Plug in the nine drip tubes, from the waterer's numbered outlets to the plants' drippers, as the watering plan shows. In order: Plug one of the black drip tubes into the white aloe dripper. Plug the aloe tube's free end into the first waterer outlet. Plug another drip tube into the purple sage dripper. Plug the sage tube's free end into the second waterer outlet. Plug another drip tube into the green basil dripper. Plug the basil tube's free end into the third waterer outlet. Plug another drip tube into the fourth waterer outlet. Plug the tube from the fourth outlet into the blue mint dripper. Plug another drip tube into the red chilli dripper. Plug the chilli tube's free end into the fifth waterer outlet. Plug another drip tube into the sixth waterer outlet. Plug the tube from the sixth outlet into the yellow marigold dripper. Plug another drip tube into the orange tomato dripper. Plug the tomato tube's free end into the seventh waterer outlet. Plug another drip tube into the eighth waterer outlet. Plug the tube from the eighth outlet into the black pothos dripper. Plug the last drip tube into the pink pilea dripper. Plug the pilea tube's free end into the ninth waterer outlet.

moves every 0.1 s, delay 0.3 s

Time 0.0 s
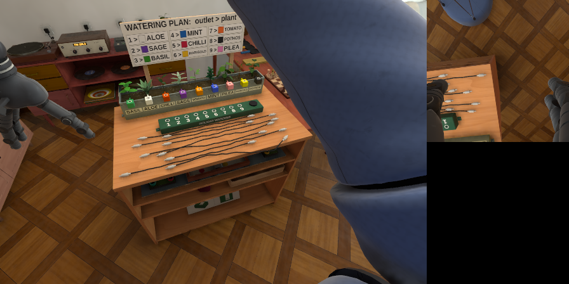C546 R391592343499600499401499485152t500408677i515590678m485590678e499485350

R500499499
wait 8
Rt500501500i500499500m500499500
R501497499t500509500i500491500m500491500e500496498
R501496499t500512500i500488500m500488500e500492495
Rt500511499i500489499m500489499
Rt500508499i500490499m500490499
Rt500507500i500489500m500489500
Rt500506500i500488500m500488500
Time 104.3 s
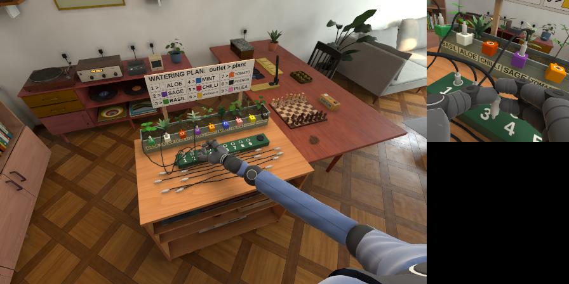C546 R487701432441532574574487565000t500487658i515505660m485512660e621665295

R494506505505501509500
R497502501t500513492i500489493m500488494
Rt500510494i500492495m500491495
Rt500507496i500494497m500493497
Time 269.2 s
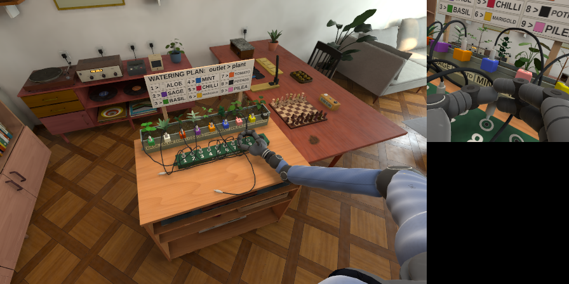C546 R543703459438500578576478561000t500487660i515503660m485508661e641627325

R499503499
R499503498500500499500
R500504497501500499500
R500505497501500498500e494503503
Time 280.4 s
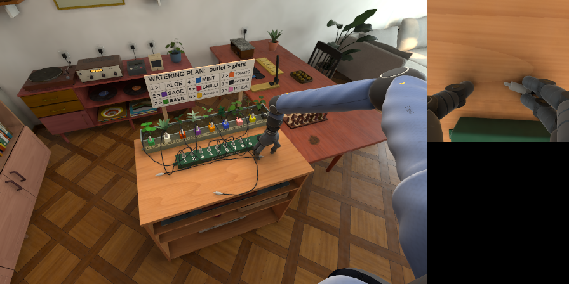C547 R578723437500600500405500468076t500450677i515548678m485549678e624570363

R515499478m500499500
R514499479
R510499484
R506499489
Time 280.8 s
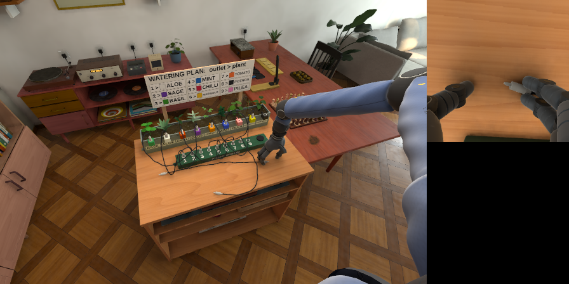C547 R584723428500600501405500468076t500450677i515548678m485549678e633568358

R502499495
hold
hold
R499495499m500500501
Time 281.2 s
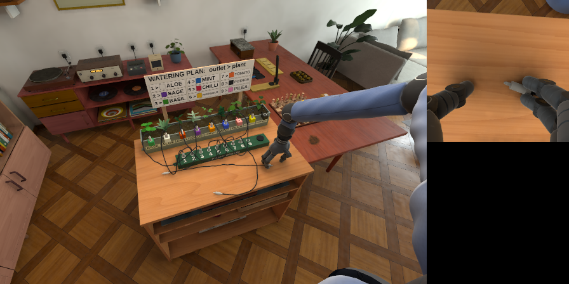C546 R588723422500600500405500468076t500450677i515548678m485548678e639567354

R499489498t500504496i500496496m500496497
R495480497500498500500t500509490i500488485m500488485
R490474493500494500500t500512484i500487483m500487483
R476476484499490500500t500512486i500489487m500489486
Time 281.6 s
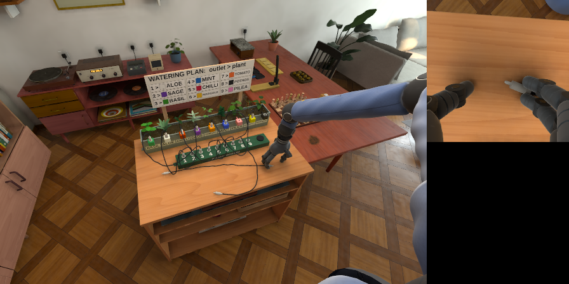C547 R588722422500600500405500468075t500450676i515548678m485548678e639567354

R462482477499487500500t500509491i500490495m500490494e497502502
R455489473500485500500i500490498m500490498e493506505
R454494472500485500500t500503499i500495500m500495500e490503507
R454495472500485500500t500504500i500495500m500495500e486501510
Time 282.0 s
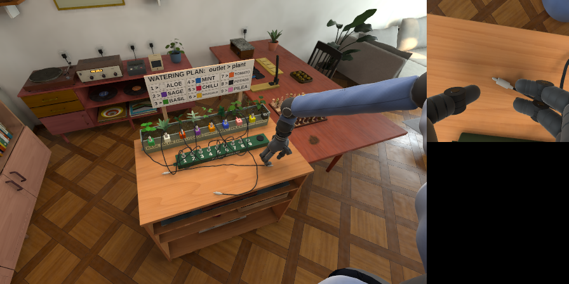C546 R581713417499600500409499458046t500465661i515533661m485533661e641562353

R454497471500485501500t500505500i500496500m500496500e483500512
R454498471500485501500t500508500m500496500e482502512
R455498471499485501500t500504499i500498499m500498499e479505513
R454498471499485501500t500501500i500499500m500499500e477504514
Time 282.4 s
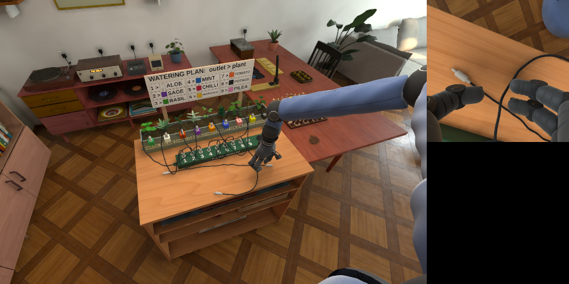C547 R562711406500600501421500439032t500470658i515525660m485525660e638563356

R454499471500485500500t500500499i500498499m500497499e475503515
R454499472500485500500t500505498i500494498m500494498e473505515
R454500472500485501500t500501500i500499500m500499500e470506515
R454502471500485501500t500504499i500497499m500498499
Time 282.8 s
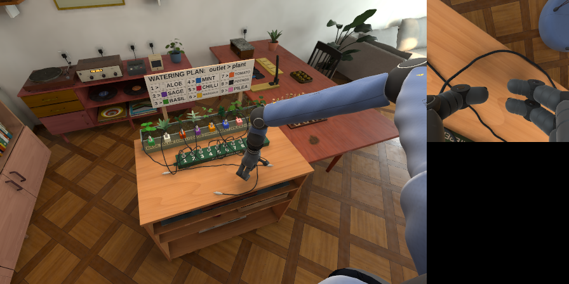C546 R543711394498600500436499423025t500475658i515522660m485522660e629563362

R455503472500485501500t500499502i500503502m500503502
R458506474500485501500i500503501m500503501
R464510478501485501500e468510511
R476516484501485501500e477511507
